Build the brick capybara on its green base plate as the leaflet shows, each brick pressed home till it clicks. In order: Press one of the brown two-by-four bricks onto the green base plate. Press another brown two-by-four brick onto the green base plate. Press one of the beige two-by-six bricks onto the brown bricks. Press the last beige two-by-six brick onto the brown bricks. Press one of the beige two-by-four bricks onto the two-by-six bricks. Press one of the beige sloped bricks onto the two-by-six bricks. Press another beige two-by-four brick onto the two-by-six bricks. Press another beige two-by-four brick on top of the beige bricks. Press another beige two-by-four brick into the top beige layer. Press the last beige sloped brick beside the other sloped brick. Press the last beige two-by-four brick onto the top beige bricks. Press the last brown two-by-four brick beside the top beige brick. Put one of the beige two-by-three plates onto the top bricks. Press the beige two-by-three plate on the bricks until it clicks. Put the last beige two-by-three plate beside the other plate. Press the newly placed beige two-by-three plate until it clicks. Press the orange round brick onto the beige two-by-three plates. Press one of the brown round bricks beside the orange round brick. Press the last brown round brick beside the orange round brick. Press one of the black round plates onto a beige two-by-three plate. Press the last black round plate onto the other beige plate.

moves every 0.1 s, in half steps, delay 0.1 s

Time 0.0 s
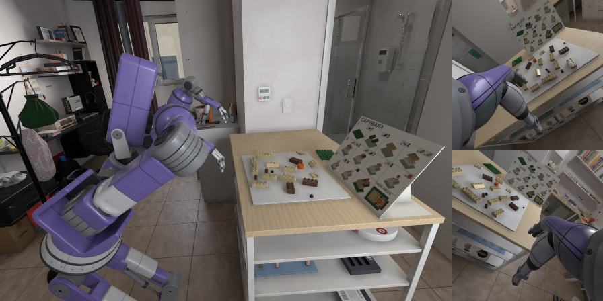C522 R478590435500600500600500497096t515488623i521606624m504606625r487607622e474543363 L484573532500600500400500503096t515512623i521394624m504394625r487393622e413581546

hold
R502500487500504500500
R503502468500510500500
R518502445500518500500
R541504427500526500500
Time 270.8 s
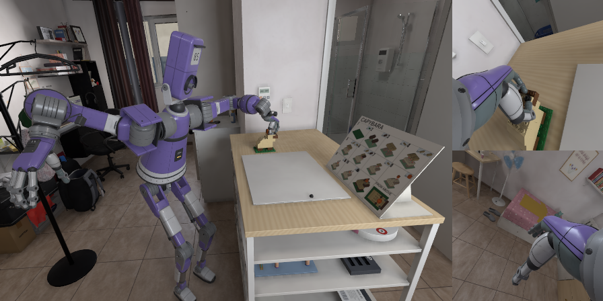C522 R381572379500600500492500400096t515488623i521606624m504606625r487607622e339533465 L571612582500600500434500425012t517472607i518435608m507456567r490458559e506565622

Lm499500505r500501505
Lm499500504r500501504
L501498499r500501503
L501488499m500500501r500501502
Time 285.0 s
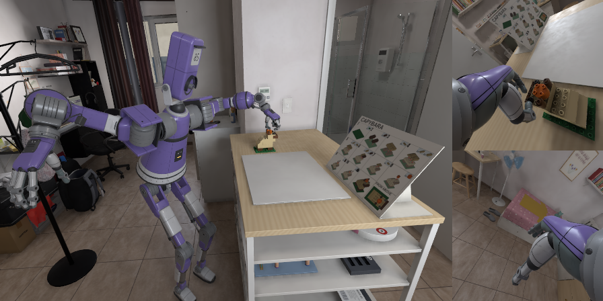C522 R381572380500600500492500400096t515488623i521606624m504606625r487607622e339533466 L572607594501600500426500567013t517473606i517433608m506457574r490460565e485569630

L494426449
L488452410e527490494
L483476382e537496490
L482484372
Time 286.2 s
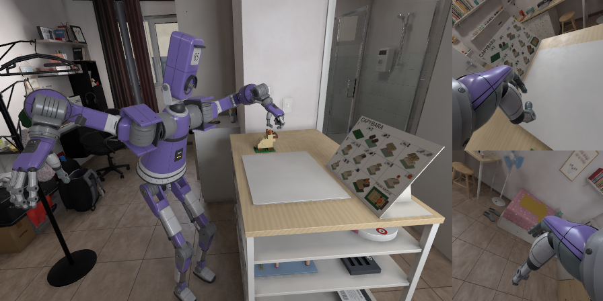C522 R381572379500600500492500400096t515488623i521606624m504606625r487607622e339533465 L564590541500600500426500567013t517473606i517433608m506457574r490460566e510563620

hold
L500500500
hold
hold
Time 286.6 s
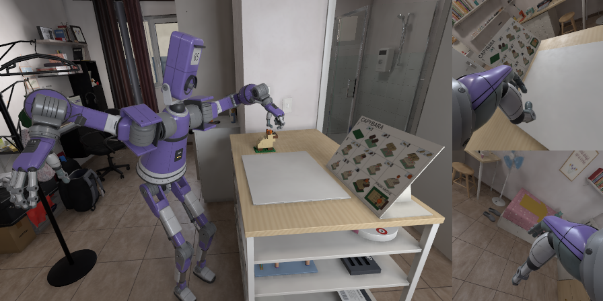C522 R381572380500600500492500400096t515488623i521606624m504606625r487607622e339533465 L564590540500600500426500567013t517473606i517433608m506457574r490460566e511562619

hold
hold
hold
hold
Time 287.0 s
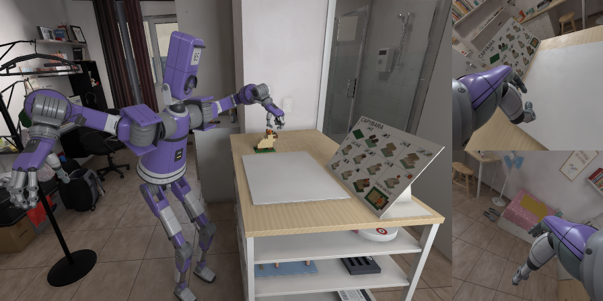C522 R381572379500600500492500400096t515488623i521606624m504606625r487607622e339533465 L564590540500600500426500567013t517473606i517433608m506457574r490460566e511562619

done
